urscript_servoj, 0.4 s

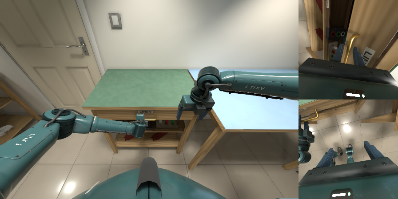R joints 98 49 -101 116 -91 81 66, 418 -186 217, 7 1 -100, 1 -100 -1, 93. L joints 66 17 -111 85 10 -65 16, 554 52 22, 77 1 -64, 64 0 77, 31. Torso joints 327. Base. Head 0 41. Camera 113 0 593, 75 0 -66, 0 -100 0
servoj([1.7142, 0.8633, -1.7668, 2.0277, -1.5837, 1.4195, 1.1532]) # right
rq_move(39) # right
servoj([1.1494, 0.2969, -1.9348, 1.4832, 0.1662, -1.1261, 0.2825]) # left
rq_move(184) # left
set_torso([0.327])
set_base([0.000, 0.000, 0.0000])
set_head([-0.0022, 0.7209])

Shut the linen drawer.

servoj([1.7217, 0.8822, -1.7622, 2.0647, -1.5804, 1.4283, 1.1717]) # right
rq_move(29) # right
servoj([1.1603, 0.3303, -1.9275, 1.6063, 0.1610, -1.2116, 0.2906]) # left
rq_move(177) # left
